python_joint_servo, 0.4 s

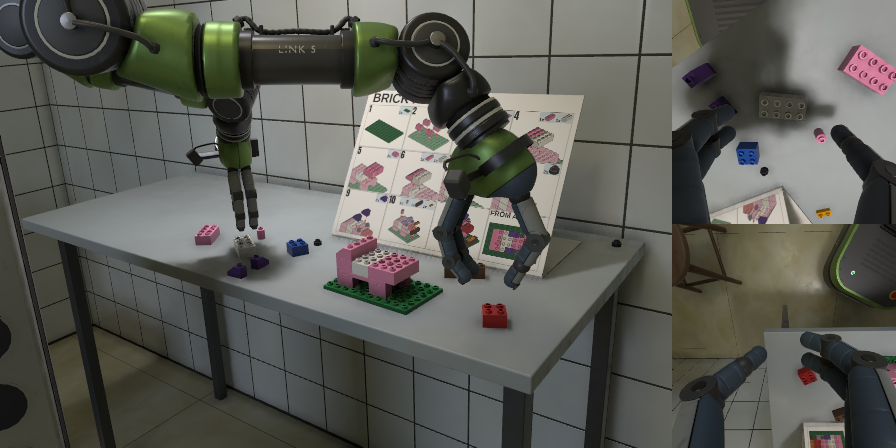R joints 23 -11 98 -28 -56 -133, 397 -406 873, 0 -1 -100, -49 87 0, 33, tips 0 -26 146, 12 24 147, -12 24 147. L joints -33 -18 94 -36 -94 -63, 295 158 817, 0 0 -100, 16 99 0, 95, tips 0 56 146, 12 -56 147, -12 -56 147. Torso joints 786. Base. Camera -20 -894 1138, 41 86 -31, 89 -45 -6
right.servo_j([0.407, -0.188, 1.704, -0.494, -0.984, -2.325])
right.gripper.move(0.033)
right.move_thumb(0.000, -0.026, 0.146)
right.move_index(0.012, 0.024, 0.147)
right.move_middle(-0.012, 0.024, 0.147)
left.servo_j([-0.574, -0.318, 1.642, -0.629, -1.632, -1.094])
left.gripper.move(0.095)
left.move_thumb(0.000, 0.056, 0.146)
left.move_index(0.012, -0.056, 0.147)
left.move_middle(-0.012, -0.056, 0.147)
torso.move(0.786)
base.move(0.000, 0.000, 0.000)

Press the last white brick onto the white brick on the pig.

right.move_middle(-0.012, 0.025, 0.147)
left.servo_j([-0.581, -0.262, 1.456, -0.626, -1.530, -1.013])
left.gripper.move(0.083)
left.move_thumb(0.000, 0.049, 0.146)
left.move_index(0.012, -0.050, 0.147)
left.move_middle(-0.012, -0.051, 0.147)
